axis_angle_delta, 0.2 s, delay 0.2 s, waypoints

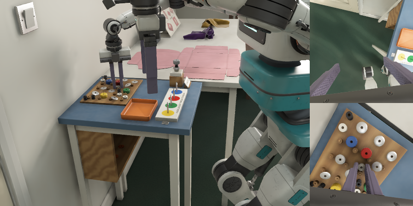R 577 -361 23, 0 0 -100, -100 -8 0, 20. L 481 166 258, 0 0 -100, 0 -100 0, 128. Base. Camera 544 917 561, -9 -89 -45, -99 12 -4

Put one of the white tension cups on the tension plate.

right position: -0.9 1.1 3.0; gripper: 1.4
left position: 0.0 0.0 0.0
base: 0.0 0.0 0.0
